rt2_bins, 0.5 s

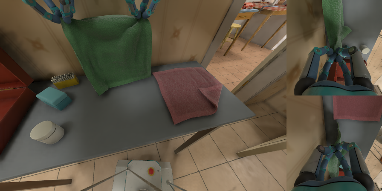R 481 21 1019, 8 3 -100, -86 50 -5, 1, tips 0 -3 120, 13 0 119, 0 11 118, -12 0 120. L 434 204 1021, 8 2 -100, -50 -87 -6, 2, tips 0 15 121, 13 0 120, 0 0 120, -13 0 120. Base. Head 2 50. Camera 153 3 1075, 64 2 -77, 3 -100 0

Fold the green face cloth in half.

0 86 116 94 126 134 128 255 128 128 128 128 128 128 128 127 127 128 128 128 86 117 94 126 133 128 255 128 128 128 128 128 128 128 128 128 128 128 128 128 128 128 128 128
